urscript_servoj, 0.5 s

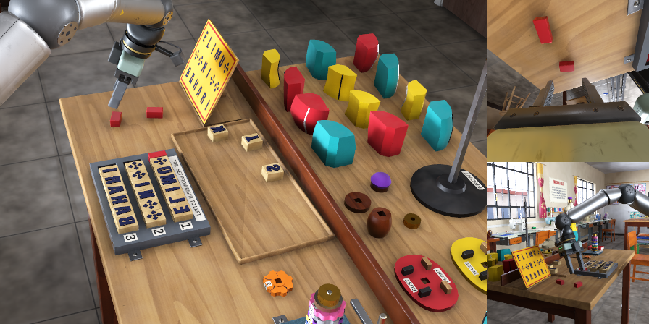R joints -25 54 25 67 0 72 62, 475 434 856, -36 13 -92, -34 -94 0, 56. Torso joints 447. Base. Camera 277 -789 1643, 30 73 -62, 94 -34 5
servoj([-0.4302, 0.9463, 0.4435, 1.1707, -0.0061, 1.2650, 1.0898])
rq_move(126)
set_torso([0.447])
set_base([0.000, 0.000, 0.0000])

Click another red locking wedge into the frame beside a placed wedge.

servoj([-0.6885, 0.7556, 0.2206, 1.4330, -0.2954, 0.9510, 1.3698])
set_base([0.000, 0.000, -0.0001])
